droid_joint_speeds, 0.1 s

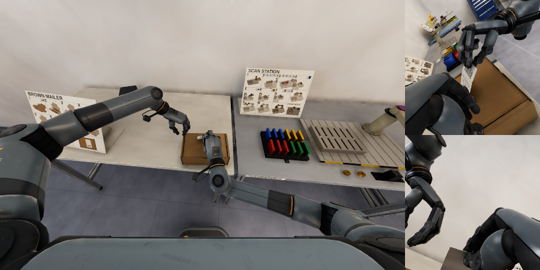R joints 17 38 -68 103 -74 -62 124, 513 -12 166, 82 25 -51, 55 -11 83, 0, tips 17 40 123, 24 51 125, 6 55 124, -14 43 56. L joints 58 55 -62 92 110 -62 -53, 562 111 150, -7 -3 -100, 1 100 -3, 14, tips 17 -31 124, 25 -63 125, 6 -62 125, -14 -63 121. Torso joints 723. Base. Head 0 51. Camera 126 0 671, 63 0 -78, 0 -100 0

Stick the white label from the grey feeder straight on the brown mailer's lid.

[-0.15, -0.19, -0.03, -0.18, -0.18, -0.29, 0.21, 1.00, 0.000, 0.000, 0.000, 0.000, 0.000, 0.000, 0.000, 0.000, 0.000, 0.000, 0.000, 0.000, 0.00, 0.00, 0.00, 0.00, 0.00, 0.00, 0.00, 0.85, 0.000, 0.000, 0.000, 0.000, 0.000, 0.000, 0.000, 0.000, 0.000, 0.000, 0.000, 0.000, 0.000, 0.000, 0.000, 0.00, 0.00, 0.00]
